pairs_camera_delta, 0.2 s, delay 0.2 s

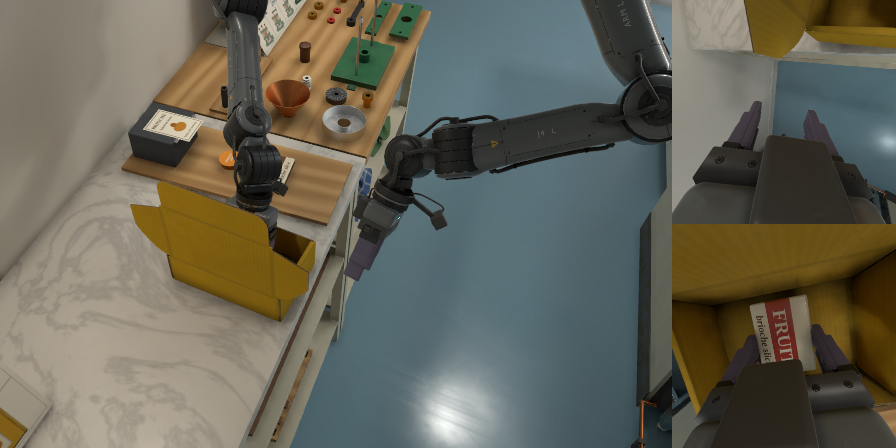R -184 69 1294, -20 86 47, -91 -34 22, 77. L 40 72 1117, -39 87 29, 30 -18 94, 62. Base. Camera 1078, 5 -65 -75

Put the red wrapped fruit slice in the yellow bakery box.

R: position x=-1 y=+15 z=+18 rotation rx=-0.1 ry=+0.0 rz=-0.1 grip=-4 | L: position x=+0 y=+0 z=+0 | base forward=+0 left=+0 turn_left=+0.0
